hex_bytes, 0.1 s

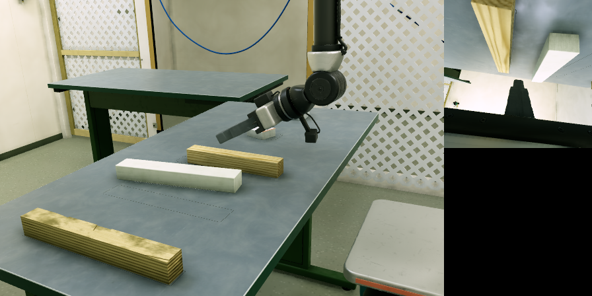R -10 301 958, -78 48 41, -46 0 -89, 0. Camera 1138, -1 32 95, 100 4 0

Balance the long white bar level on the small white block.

80587D8137D08007E4AFF
